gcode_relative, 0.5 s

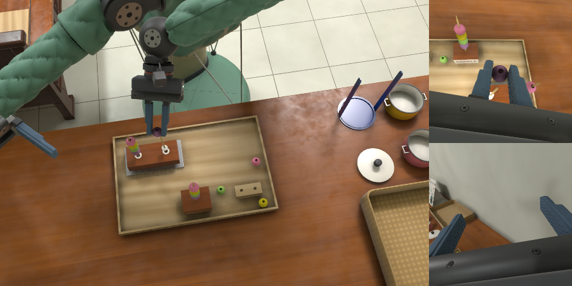R 562 -607 488, 93 37 -7, 38 -92 14, 110. L 472 -362 215, 57 -49 -66, -64 -76 0, 23. Camera 886 -469 1048, -34 22 -91, 56 83 -1

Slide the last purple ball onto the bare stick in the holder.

T1 G91 G1 X-0.2 Y-0.3 Z0.0
T2 G91 G1 X-10.8 Y6.5 Z-22.7 A0.0 B0.0 C0.0 S19.6
